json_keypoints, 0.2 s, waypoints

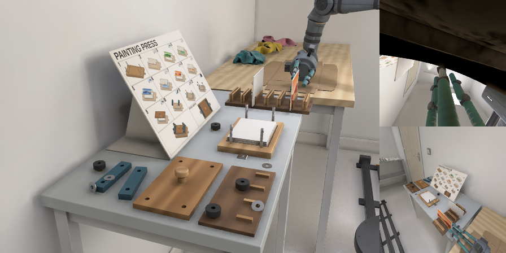R 494 -12 63, 2 99 -14, -50 -11 -86, 36. Base. Camera 372 1311 416, 35 -86 -37, -93 -37 -2
{"arm": {"points": [491.2, -131.2, 79.9, 507.7, -9.3, 87.3, 479.6, -15.5, 38.9]}, "base": [0.0, 0.0, 0.000]}

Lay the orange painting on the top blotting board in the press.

{"arm": {"points": [491.5, -116.3, 78.3, 508.0, 5.6, 85.6, 479.9, -0.7, 37.2]}, "base": [0.0, 0.6, 0.000]}
